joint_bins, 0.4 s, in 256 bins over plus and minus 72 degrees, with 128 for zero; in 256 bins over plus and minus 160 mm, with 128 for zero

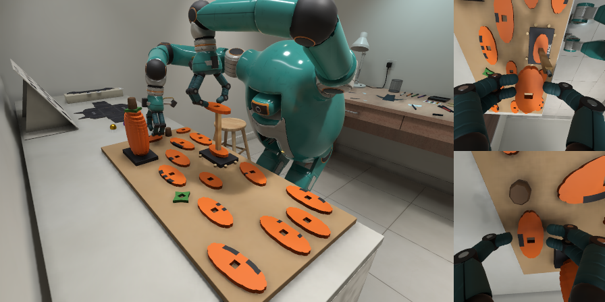R joints 102 78 -72 116 85 -81 -20, 501 -233 843, 15 -2 -99, 12 99 0, 50, tips 0 -34 132, 12 33 132, -12 33 132. L joints 139 49 -81 102 -66 99 -97, 434 54 1005, 1 17 -99, -100 0 -1, 37, tips 0 29 130, 12 -24 131, -12 -27 131. Torso joints 376. Base. Camera 853 632 1206, -57 -69 -44, -77 63 1

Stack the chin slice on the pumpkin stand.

125 126 127 128 124 131 130 102 128 128 128 128 128 128 128 128 128 131 124 126 129 131 126 133 46 128 128 128 128 128 128 128 128 128 128 128 128 128
